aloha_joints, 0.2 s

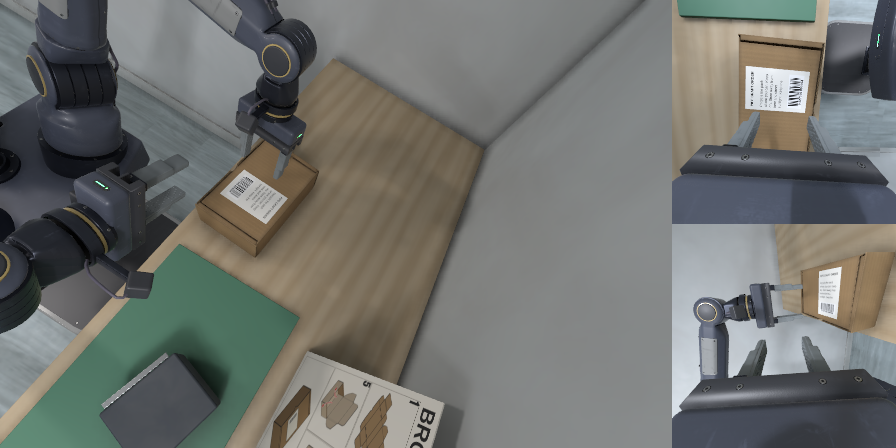R joints 2 22 31 102 48 45 -5, 417 93 1035, 2 94 -35, -1 -35 -94, 50. L joints -18 17 -27 88 -1 76 -99, 452 258 929, -1 -21 -98, -100 4 0, 68. Torso joints 366. Base. Camera 651 -56 1461, -2 47 -88, 84 48 24
[-0.321, 0.290, -0.467, 1.544, -0.012, 1.324, -1.732, 0.62, 0.034, 0.392, 0.548, 1.773, 0.843, 0.783, -0.095, 0.46, 0.366, 0.000, 0.000, 0.000]

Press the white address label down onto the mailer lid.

[-0.269, 0.239, -0.485, 1.509, -0.031, 1.401, -1.805, 0.62, 0.034, 0.392, 0.548, 1.773, 0.843, 0.782, -0.096, 0.46, 0.366, 0.000, 0.000, 0.000]
